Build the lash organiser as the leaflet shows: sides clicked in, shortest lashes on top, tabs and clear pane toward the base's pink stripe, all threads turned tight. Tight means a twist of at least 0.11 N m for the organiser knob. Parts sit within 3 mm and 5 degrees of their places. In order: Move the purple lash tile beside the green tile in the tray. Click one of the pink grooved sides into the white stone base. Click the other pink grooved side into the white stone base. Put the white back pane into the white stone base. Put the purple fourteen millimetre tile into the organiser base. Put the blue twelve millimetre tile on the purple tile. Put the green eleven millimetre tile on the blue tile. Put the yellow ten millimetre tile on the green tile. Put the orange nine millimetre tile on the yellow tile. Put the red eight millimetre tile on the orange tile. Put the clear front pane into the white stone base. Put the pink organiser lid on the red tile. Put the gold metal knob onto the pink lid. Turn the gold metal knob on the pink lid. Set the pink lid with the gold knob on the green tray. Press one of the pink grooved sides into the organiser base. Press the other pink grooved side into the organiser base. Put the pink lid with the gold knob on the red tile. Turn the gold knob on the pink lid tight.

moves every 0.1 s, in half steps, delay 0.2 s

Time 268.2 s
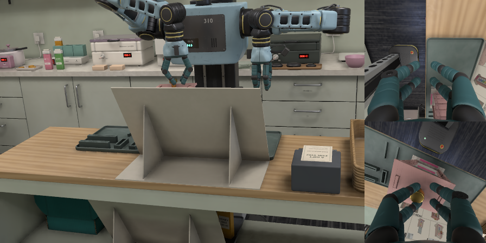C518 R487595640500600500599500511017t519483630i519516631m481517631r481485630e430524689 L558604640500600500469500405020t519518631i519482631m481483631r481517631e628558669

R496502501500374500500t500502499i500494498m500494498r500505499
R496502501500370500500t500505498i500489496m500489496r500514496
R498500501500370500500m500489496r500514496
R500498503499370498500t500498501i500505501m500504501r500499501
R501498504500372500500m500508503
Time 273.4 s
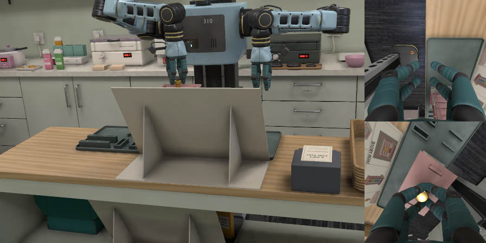C518 R487595640500600500505500600000t519497629i519506631m481505631r481496631e427532687 L558604640500600500469500405020t519518631i519482631m481483631r481517631e628558669

R497498502500628500500
R497500502500628500500t499525482e513472508
R498500501500630500500
R498500501500630500500
R500500503500606500500
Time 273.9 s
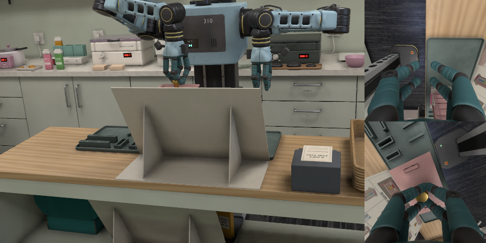C518 R487595640500600500579500561000t519499628i519506631m481505631r481496631e429527689 L558604640500600500469500405020t519518631i519482631m481483631r481517631e628558669

R498500504500564500500i500458463
R498500504500528500500
R495500503
hold
Rt500521487i500463471m500463471r500535472
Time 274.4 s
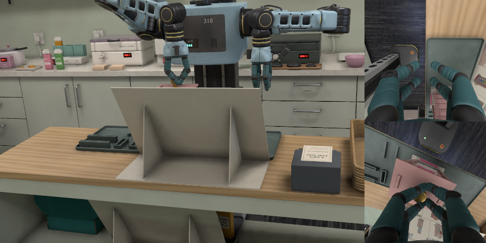C518 R487595640500600500600500508000t519499628i519507632m481505631r481496631e430524690 L558604640500600500469500405020t519518631i519482631m481483631r481517631e628558669

Rt500516491i500469479m500470479r500529480
Rt500511495i500477486m500477486r500522487
R500498503
R503496505i500476486
R508492504
R511486505
R510478503
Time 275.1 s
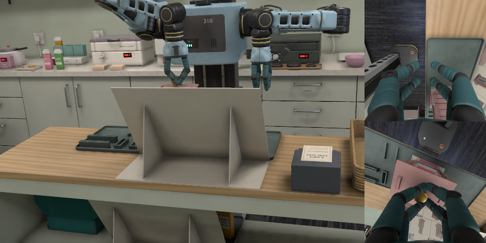C518 R488594640500600500600500507000t519498630i519507632m481505631r481495631e431524689 L558604640500600500469500405020t519518631i519482631m481483631r481517631e628558669

R507470503
R493466505500502500500
R461474511500516500500t499515491i500472482m500472482r500527482
R427488518500530500500t499518489i500468478m500469478r500530478
R409506523500538500500t500521487i500465474m500465474r500534474
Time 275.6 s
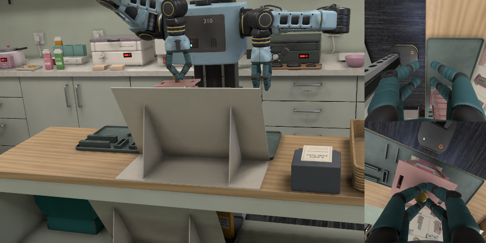C518 R487589640500600500600500505000t519498630i519507632m481505631r481495631e430522691 L558604640500600500469500405020t519518631i519482631m481483631r481517631e628558669

R413516523498536501500t500523485i500461470m500462470r500537470
R442522515500524500500t500525483i500459465m500459465r500540466
R471520508t499526481i500457462m500458462r500541463
R492512503501504502500
hold
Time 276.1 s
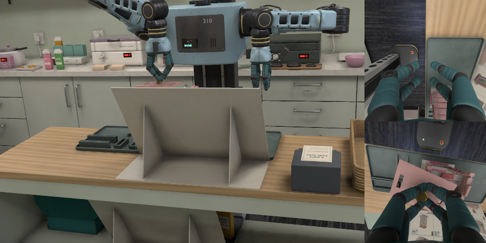C518 R472592644501600500599499483000t519499629i519507632m481505631r481496631e420522698 L558604640500600500469500405020t519518631i519482631m481483631r481517631e628558669

Rm500459463
hold
hold
hold
hold
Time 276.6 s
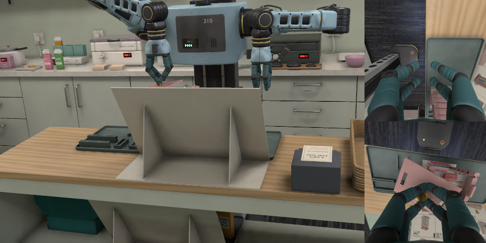C518 R472593644500600500598500483000t519499628i519507632m481505631r481496631e420522698 L558604640500600500469500405020t519518631i519482631m481483631r481517631e628558669

R500482503
R496466505500498500500
R482460513502490503500
R466468524503482508500
R448482537505470511500
R434492545506464515500
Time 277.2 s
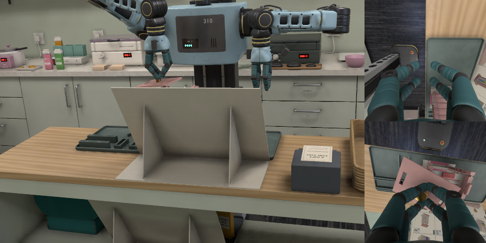C518 R470587645498600501599502488000t519499628i519507632m481505631r481496631e419521700 L558604640500600500469500405020t519518631i519482631m481483631r481517631e628558669

R426500548507460517500
R426504548507458520500e469500539
R434516545506458518500e471502535
R443532541504460517500
R460558531504466512500
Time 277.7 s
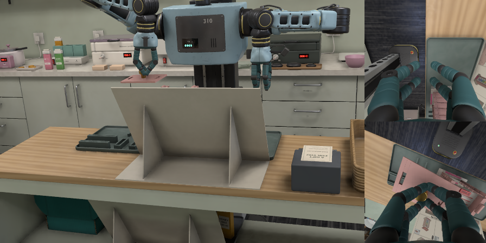C518 R456587654487599503598513513000t519499628i519507632m481505631r481496631e411521709 L558604640500600500469500405020t519518631i519482631m481483631r481517631e628558669

R478584521500474507500
R492600513500478503500
R499606508500480500500
R501606509500480500500
R501606509500480500500e502536469
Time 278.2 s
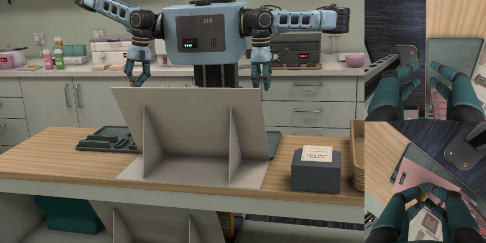C518 R450605658480598500591519537000t519499628i519507632m481505631r481496631e407527708 L558604640500600500469500405020t519518631i519482631m481483631r481517631e628558669

R501600509498482501500e501540470
R501590509497484500500e494552475
R502572506499488498500e493548480
R501558504499492498500e496540483
R500544503e498532487
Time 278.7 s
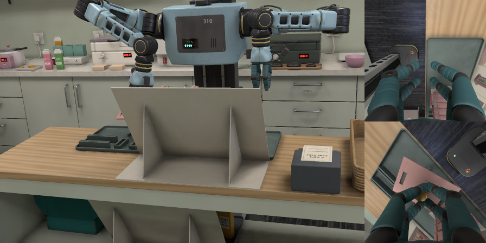C518 R450626660480598497586519548000t519499628i519508632m481505631r481496631e407537702 L558604640500600500469500405020t519518631i519482631m481483631r481517631e628558669

R500538503e497532490
R500534503e497532492
R500532503e497532492
R500520503e497526495
R500510503e499510498
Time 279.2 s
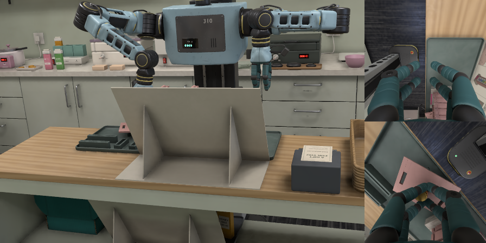C518 R450635660480598497585518550000t519499628i519508632m481505631r481496631e406544700 L558604640500600500469500405020t519518631i519482631m481483631r481517631e628558669

Re500502500
hold
hold
hold
hold
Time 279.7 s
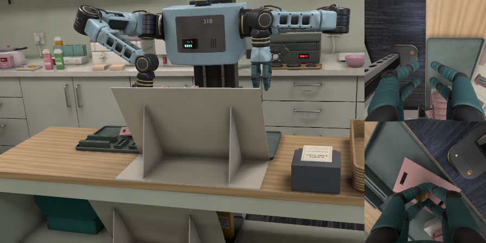C518 R450636660481598497585519549000t519499628i519507632m481505631r481496631e406545700 L558604640500600500469500405020t519518631i519482631m481483631r481517631e628558669

Rt499497501i500487491m500488491r500511492
Ri500508499m500508499r500492499
hold
Ri500509500m500509500r500491500
Rt499499500i500511500m500511501r500491500
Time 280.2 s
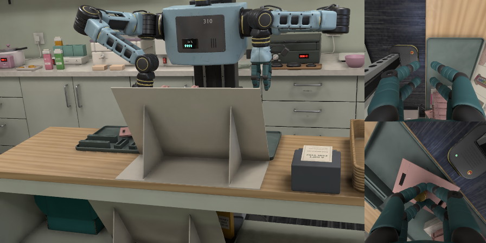C518 R450637660481598497585518549000t519496629i519512631m481509630r481492630e406545700 L558604640500600500469500405020t519518631i519482631m481483631r481517631e628558669

Rm500511501r500491499
Rt498499500i500506500r500491499
Rt498499500r500490499
Rr500487500
Rt500499500r500483501
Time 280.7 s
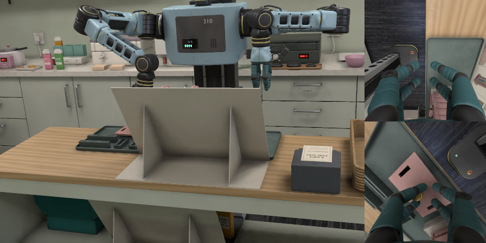C518 R450637660481598497585518550011t518496629i519522631m481522631r481479629e406545700 L558604640500600500469500405020t519518631i519482631m481483631r481517631e628558669

Rt502501500r500491502
Rt503501500r500496502
Rt501501500r500502501
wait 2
R502488503
R504476502
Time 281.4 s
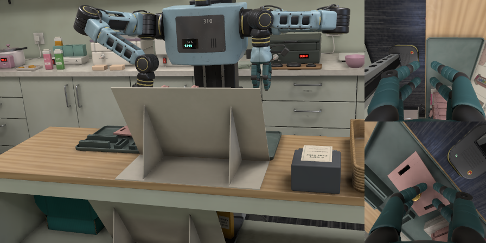C518 R450637660481598497585518550010t519496629i519523631m481522631r481468631e406545700 L558604640500600500469500405020t519518631i519482631m481483631r481517631e628558669

R507466503
R507464503
R505474504
hold
hold
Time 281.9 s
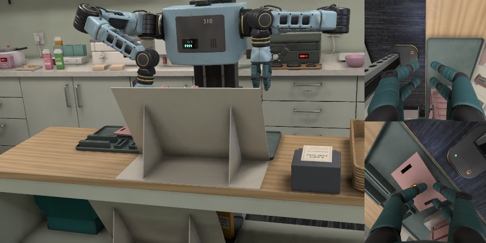C518 R451631660481598496585519549010t519496629i519523631m481522631r481468631e406542701 L558604640500600500469500405020t519518631i519482631m481483631r481517631e628558669

hold
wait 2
R510484507500504500500t500483502i500498500m500499500r500511500
R523466511500510497500
R538444515499518496500
R548428520501524494500
